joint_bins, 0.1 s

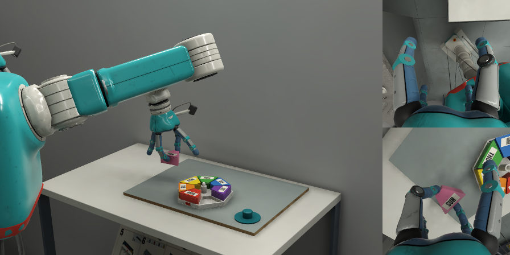R joints 74 97 -89 111 87 -75 -111, 371 -517 86, -2 -21 -98, -79 61 -11, 38, tips 0 -24 123, 82 0 118, 0 27 123, -83 0 119. L joints 107 19 -63 88 -74 101 4, 351 -52 282, 0 0 -100, 0 -100 0, 126, tips 0 73 123, 73 0 123, 0 -73 123, -73 0 123. Torso joints 463. Base. Camera -1050 -451 621, 95 -8 -31, -9 -100 -3

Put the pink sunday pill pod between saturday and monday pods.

124 142 127 140 125 135 113 46 128 128 128 128 128 128 128 128 128 128 128 128 128 128 128 128 128 128 128 255 128 128 128 128 128 128 128 128 128 128 128 128 128 128 128 128
